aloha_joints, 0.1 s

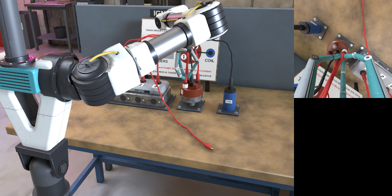R joints 115 43 -118 93 97 -74 -51, 682 -285 163, 17 -6 -98, -14 99 -9, 11, tips 0 -14 197, 10 5 196, -9 6 197. Torso joints 366. Base. Camera -615 -610 699, 84 34 -43, 36 -93 -4
[2.015, 0.744, -2.056, 1.628, 1.691, -1.295, -0.895, 0.06, 0.000, -0.014, 0.197, 0.010, 0.005, 0.196, -0.009, 0.006, 0.197, 0.366, 0.000, 0.000, 0.000]

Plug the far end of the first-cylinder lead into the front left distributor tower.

[1.988, 0.742, -2.062, 1.622, 1.678, -1.274, -0.894, 0.09, 0.000, 0.006, 0.190, -0.016, -0.009, 0.184, 0.019, -0.009, 0.183, 0.366, 0.000, 0.000, 0.000]
